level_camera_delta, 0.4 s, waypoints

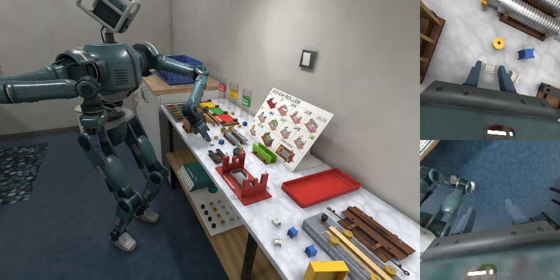R -379 419 713, 1 100 1, 12 1 -99, 66. L 7 581 1092, 43 86 26, 55 -2 -84, 37. Base. Camera 597, 2 48 88, 100 -4 0

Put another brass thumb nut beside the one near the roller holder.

R500500500 L483421492500500500501 B500500500
